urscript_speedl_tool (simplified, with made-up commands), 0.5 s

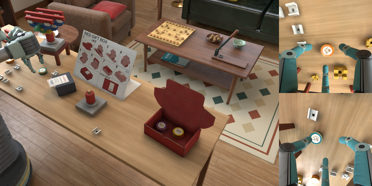R -662 977 1344, 12 99 10, -76 16 -63, 82, tips 0 -49 147, 42 24 146, -42 24 146. L -918 978 1506, 4 99 -15, -99 6 15, 82, tips 0 49 147, 42 -24 146, -42 -25 146. Base. Camera 1806, 0 67 74, 100 0 0

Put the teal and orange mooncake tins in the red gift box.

right: speedl(in_tool([-0.022, -0.040, 0.042, 0.00, 0.00, 0.00]), a=5)
right: rq_move(108)
right: set_thumb([0.000, 0.000, 0.000])
right: set_index([0.000, 0.000, 0.000])
right: set_middle([0.000, 0.000, 0.000])
left: speedl(in_tool([-0.004, -0.004, 0.005, 0.00, 0.00, 0.00]), a=5)
left: rq_move(108)
left: set_thumb([0.000, 0.000, 0.000])
left: set_index([0.000, 0.000, 0.000])
left: set_middle([0.000, 0.000, 0.000])
set_base([0.000, 0.000, 0.000])
